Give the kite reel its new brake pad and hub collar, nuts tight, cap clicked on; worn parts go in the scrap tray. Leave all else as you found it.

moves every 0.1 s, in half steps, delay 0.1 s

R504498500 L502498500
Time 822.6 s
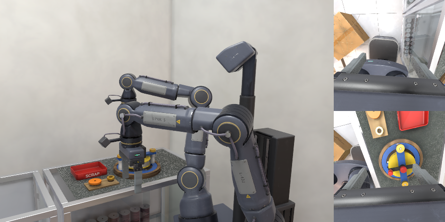C510 R461583550500600500456500590110e537541548 L474601462500600500456500590110e545543429

R504494500 L502494500
R502484500e500484500 L504484500e500484500
R502468498e500468500 L504468498e502468498
R504454498e500458500 L502456498e502458500
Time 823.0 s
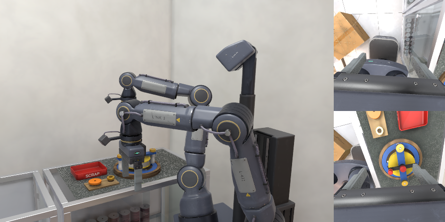C510 R461581550500600500456500590110e537540548 L474598462500600500456500590110e545542429

R504446500e498458500 L502446498e500458500
R502446500e498456500 L504446500e500456500
R502454500e500456500 L504454500e500456500
R504456498e500458500 L502458500e500458500
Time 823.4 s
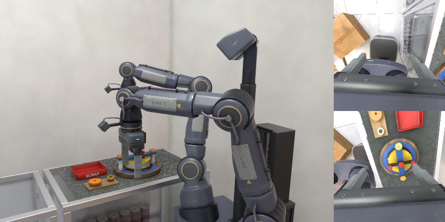C510 R461570550500600500456500590110e537531548 L474588462500600500456500590110e545533429

R504456498e502458500 L502456500e500458500
R504456500e500458500 L504456498e500458500
R504458500e500458500 L504458498e502458500
R502460500e500458500 L504460500e502458500
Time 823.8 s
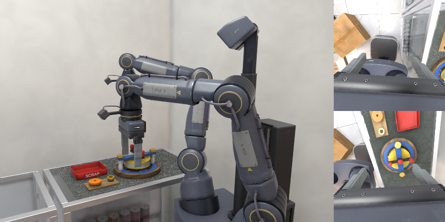C510 R461561550500600500456500590110e537522548 L474579462500600500456500590110e545524429

R502462498e502458500 L502462500e500458500
R504468500e504456500 L502468500e500456498
R504482500e504474500 L504484498e500472498
hold
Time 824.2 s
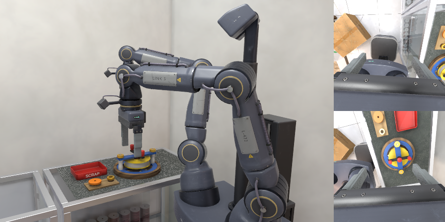C510 R461554550500600500456500590110e537513548 L474572462500600500456500590110e545515429

hold
L502496500
hold
hold
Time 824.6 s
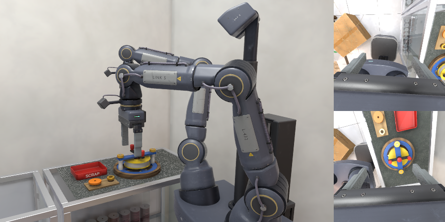C510 R461554550500600500456500590110e537512548 L474572462500600500456500590110e545514429

B498501494
B495502479
B491504461
B488506447
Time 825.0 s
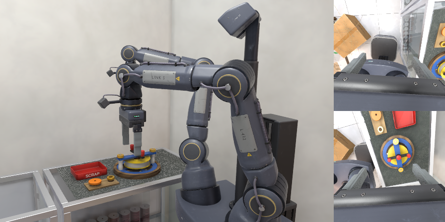C510 R465554554500600500460500592110e540512549 L474572465500600500460500592110e545514429

B485508439
B485508436
R502498496 B485508437
B488506449
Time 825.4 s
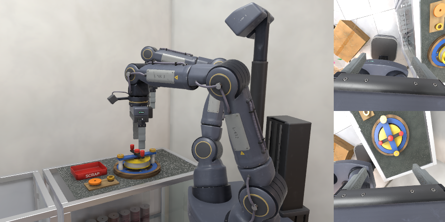C510 R486554571500600500477500597110e557512552 L479572482500600500477500597110e542514433

B491504464
B496502481
B499501491
B500499489
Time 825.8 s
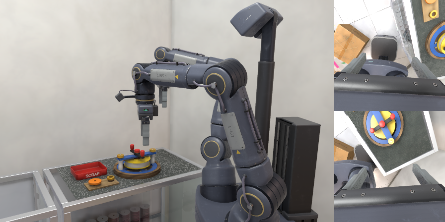C510 R497554578500600500486500599110e569512552 L483572490500600500486500599110e540514436

B500498479
B500498467
B501497457
B501496448
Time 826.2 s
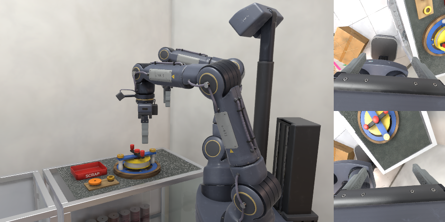C510 R504554584500600500493500600110e573512553 L483572497500600500494500600110e537514439

B500496441
B500495434
B500495428
B500495424
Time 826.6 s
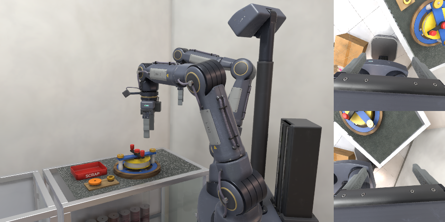C510 R522554597500600500512500599110e584512554 L486572516500600500512500599110e529514448

B500494421
B501494420
B500494418
B500495419
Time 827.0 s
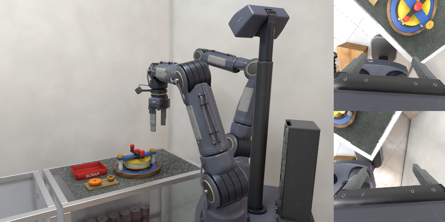C510 R549554610500600500535500594110e599512553 L495572539500600500535500594110e521514463

B500495424
B500495427
B500495433
B501495439
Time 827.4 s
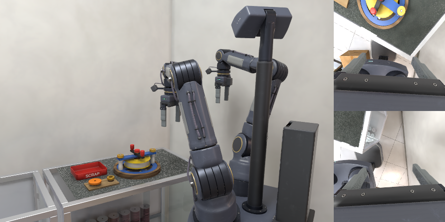C510 R577554615500600500555500584110e613512549 L509572558500600500555500583110e517514478

B501496447
B500497454
B500498465
B500498474
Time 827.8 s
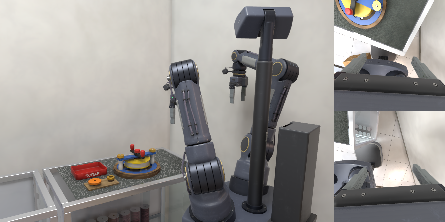C510 R596554615500600500567500574110e623512544 L520572569500600500567500574110e516514490

B500499485
hold
hold
hold
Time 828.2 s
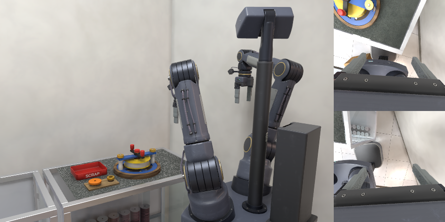C510 R601554614500600500570500572110e625512542 L523572572500600500570500572110e516514494

hold
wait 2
Le490502501
Le482504501
Le480506503
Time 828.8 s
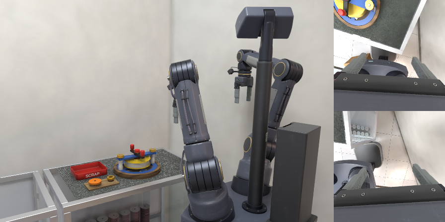C510 R601554614500600500570500572110e625512542 L523572572500600500570500572110e515514494

hold
Re515504507
Re525506510
Re525508512
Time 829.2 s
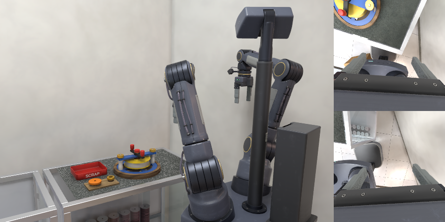C510 R601554614500600500570500572110e626512542 L523572572500600500570500572110e513515494

Re521508511
Re519508511
Re519506511
Re519508511
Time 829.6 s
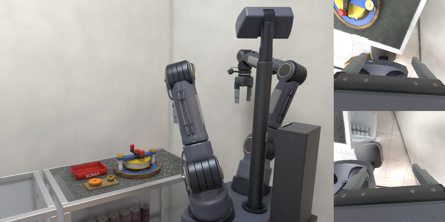C510 R601554614500600500570500572110e631514544 L523572572500600500570500572110e513515494

Re519508511
R487502491502500502480 L496500496500500500460
R460512479506502506500 L488504495500502500460
R429524463513504511500 L477510494500502500460
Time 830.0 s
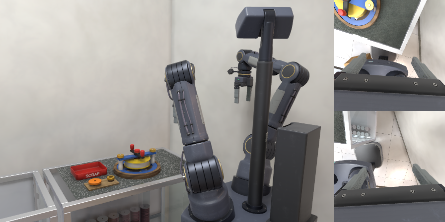C510 R600554614499600500570500572110e635515546 L523572572500600500570500572110e513515494

R402532451517506517500e533514478 L468514494502504500500
R386538442519506521500 L458518495502506500460
R380540440521506521500 L449522494500506500462
R378542440521506521500 L445524494500506500500
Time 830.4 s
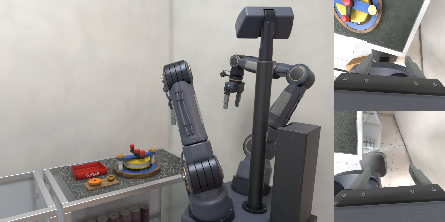C510 R582561605490599511572500569090e640517542 L516575571500600500572500570068e510515493

R380540442519506521500 L443526494500506500500
R378540440522506523500 L443526494500506500500
R378540440522506523500 L443526494500508500500
R380540442521506521500 L443526492500508500500
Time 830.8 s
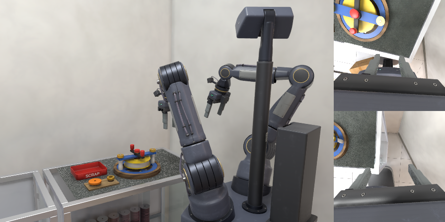C510 R556570593477593528576499565090e640517544 L504580570500600500575500566045e506516492

R378540442521506519500 L443526494500508500500
R382538442521504519500 L443526494500506502500
R382540442523504518500 L443526494502506502500
R380538440523504520500e343502601 L443526494502506500500
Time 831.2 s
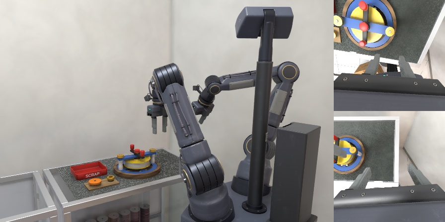C510 R531579582467584543579499562090e627514559 L492586569500600500578500562045e502518492

R378538440521506521500 L443524494500508500500
R382536440523506520500 L445524494500508500500
R382538440523506518500 L447524494500506500500
R382538440523506518500 L449522494500506500500
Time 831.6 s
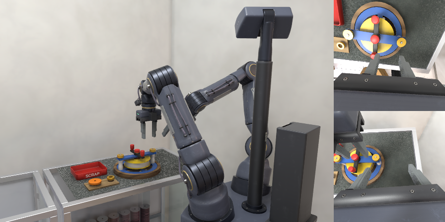C510 R506587570459571558581499558090e591516575 L480592569500600500582500558045e498520493

R386540444523506516500 L456520495500506502500
R402542451521506515500 L464518497500504502500
R427544463517504513500e396554451 L474512496500504500500
R456536479511502509500 L484506497
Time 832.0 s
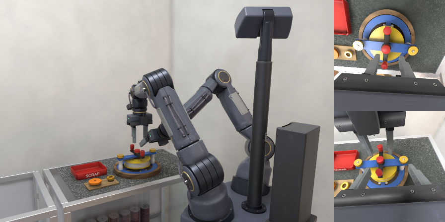C510 R482596558455555570584500555090e557526565 L470597568500600500584500554045e494522495

R481518493 L494502500
hold
L504498500
hold
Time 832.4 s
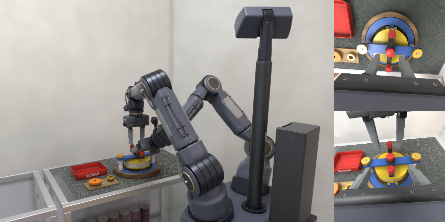C510 R475601554453550573584500554090e549531561 L467598567501600500584500554045e493523495

hold
hold
R504498502 L506498500
hold
R504498500
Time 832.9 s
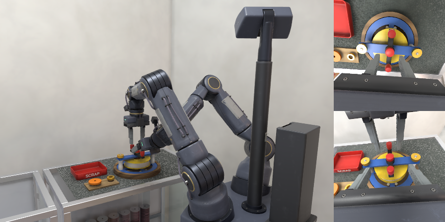C510 R476601555453550573584500554090e549531561 L468598567501600500584500554045e493523495

hold
hold
R486510529502502500500 L502504500502500502500
R468522556 L502512502
R461536567 L502520502
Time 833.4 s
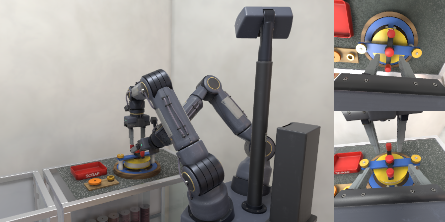C510 R474602559454550574585500553090e548531562 L468598567500600501585500553045e493523495

R466540559500498500500 L502524500
R482534533 L504526498
R497524510 L504528498
R504520500 L504526498
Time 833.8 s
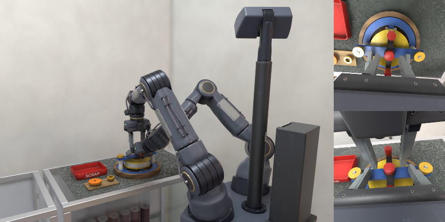C510 R467610569453549573584500554090e545536566 L468604568500600501584500554045e492523495

R504526500 L502520500
hold
R504526500 L500504500
hold
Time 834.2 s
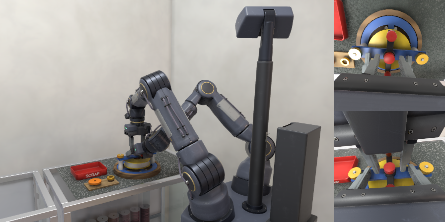C510 R467610569453547575584500554090e544537565 L468608567500600501584500554045e491524497

L502500500500500500460
L502498500500500500460
L502498500500500500460
L502498500500500500460
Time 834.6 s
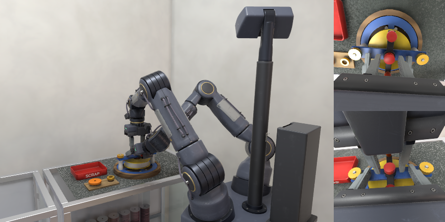C510 R467610569452546575584500554090e544537565 L468608567500600501584500554034e491524497

L502498500500500500473
hold
L502494500
L502486500
L502478500
L502470500
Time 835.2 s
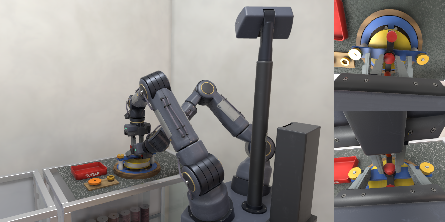C510 R467610569452546575584500554090e544537565 L468607568500600501584500554025e491524497

L502480500
hold
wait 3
L500500500
hold
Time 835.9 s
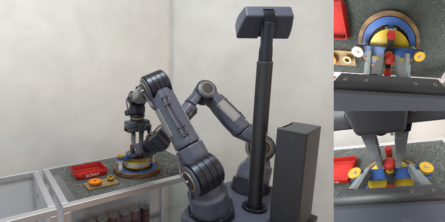C510 R467610569452546575584500554090e544537565 L468604568500600501584500554025e492524496

L500500500
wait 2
L500492500
L498486496
L479482483
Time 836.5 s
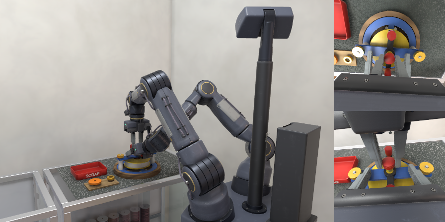C510 R467610569452546575584500554090e544537565 L468603568500600501584500554025e492524496

L454484467
R504516498 L422500449
R504506498 L403516437
R504496500 L397528429
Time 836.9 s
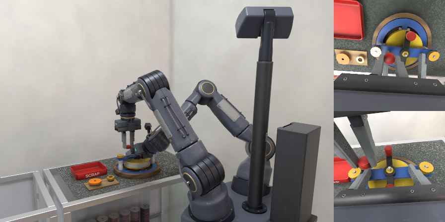C510 R467610569453547574584500554090e544537565 L455602560500600501584500553025e490524492

R506486498494500494500 L399536429
R511474489481502487500e522486523 L409558436
R517468481466502478460e533484536 L428578449
R517470483445502466500e536494552 L456584467
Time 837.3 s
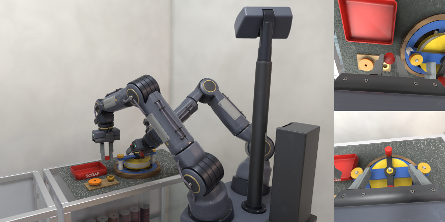C510 R468606567457558569585499553090e547535567 L435612546500600501584499554025e482527487

R511474489429500455500e524514562 L481570485
R502478500420500451500e500538564 L498540496
R497486508420500451500e472562554
R495494510435500460500
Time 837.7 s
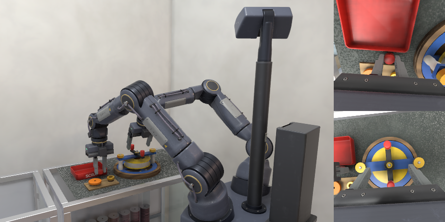C510 R469601566482594529585499553089e552537579 L430624542500600501585500553025e477532488

R497496510452500471500
R500496506475500484500
hold
hold
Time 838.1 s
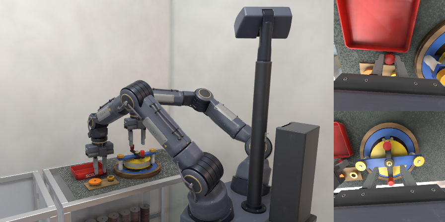C510 R468600568500600500584500554050e545548583 L430624542500600501584500554025e477532488

L502500500
R502506500
R502534500 L504510500500498500500
R504560500 L506518498
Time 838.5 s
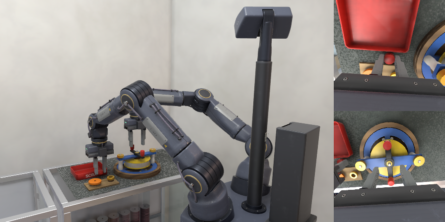C510 R468601568500600501584499554050e545548583 L430625542500600501584500554025e477532488

R504554502 L504522498
R502530502500500500460 L502520500498500502520
R502512500500500500460 L504512500
R504502500500500502460 L504504500500500500500
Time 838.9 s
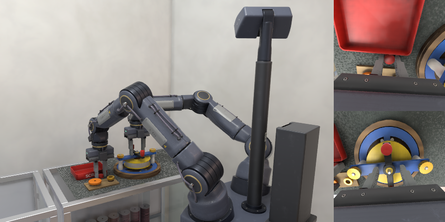C510 R468611568501600501584499554050e544551586 L431629542500600500584500554025e476533489

R504498500
hold
R502500498500500500461
L502498500
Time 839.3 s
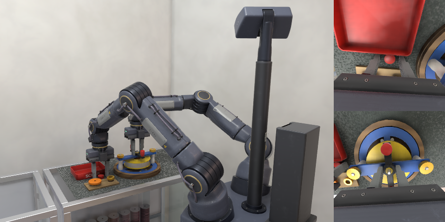C510 R468611568500600501584500553029e545550586 L431630542500600500584500554045e476534489

hold
R504494500
R504470500 L502496500
R508446501e504490494 L502492500
R535448508 L504488500
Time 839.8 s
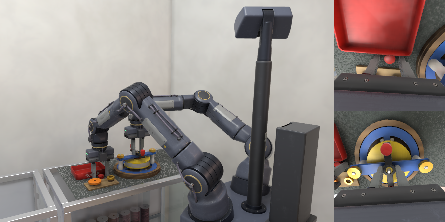C510 R468609568500600501584500553029e545550585 L430630542500600500584500554045e476534489

R569470517 L504488500
R606492525 L504488502
R628510529e610460558 L504486500
R641522532e624464554 L502484500
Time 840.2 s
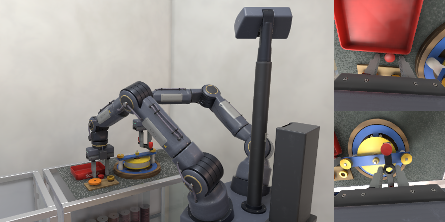C510 R481602571499600501584500554029e557542591 L431628542500600500584500554045e476533489

R638528530e623468538 L502484500
R630550529 L502486500
R614572524 L502486500
R573584517498498498500 L502488500
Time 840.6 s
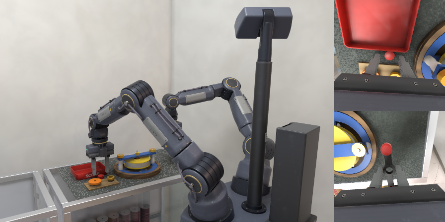C510 R509609577499600501585500553029e583535600 L431625542500600500584500554045e477532488

R537582507e504522524 L502490498
R514572501e486528523 L500492498
R504552498e483522515 L500492498
R502526498
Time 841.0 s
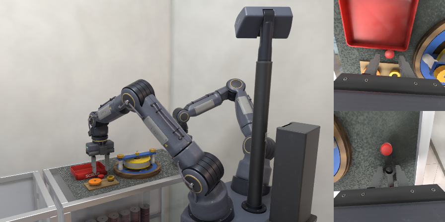C510 R519626580500600500584500554029e588538604 L431623542500600500584500554045e478532488

R502506500
hold
hold
R502500498500500500521
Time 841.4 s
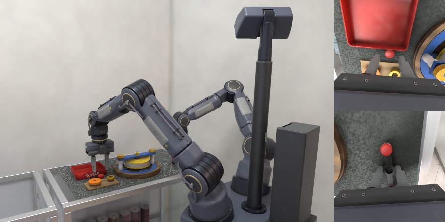C510 R520630580500600500584500554029e587539605 L430622542500600500584500554045e478531488

hold
hold
hold
R502496500 L504496500500502500503
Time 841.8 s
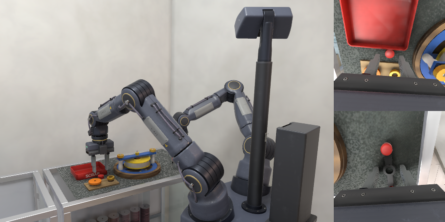C510 R520630580500600500584500554050e586539605 L430622542500600500584500554045e478531488

R500490500 L508482503500512500500
R500480500500502500500 L513468507500526500500
R494450498500510500500 L521460513500548502500
R486422499502524500497 L527460518500566502500
